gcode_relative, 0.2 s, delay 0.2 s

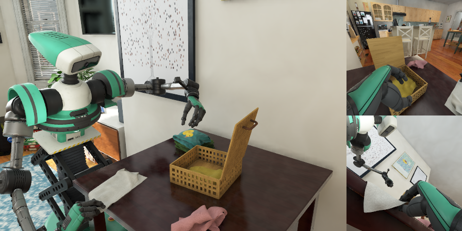R 524 -183 747, 18 96 -20, 2 20 98, 0, tips 13 37 126, 24 50 126, 5 53 127, -10 40 60, -21 39 54. L 565 269 941, 0 -63 -78, -97 18 -14, 40, tips 15 -19 124, 24 -74 125, 6 -74 125, -10 -40 66, -21 -39 60. Camera 1264 -603 1352, -63 71 -32, 75 66 -3

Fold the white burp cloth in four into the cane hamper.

T1 G91 G1 X0.0 Y0.0 Z12.8 A-3.4 B0.6 C0.2 S0.0
T1 M100 (ring) 0.1 0.8 -1.2
T1 M100 (little) -0.5 1.1 -0.9
T2 G91 G1 X0.0 Y0.0 Z0.0 A0.0 B0.0 C0.0 S39.9
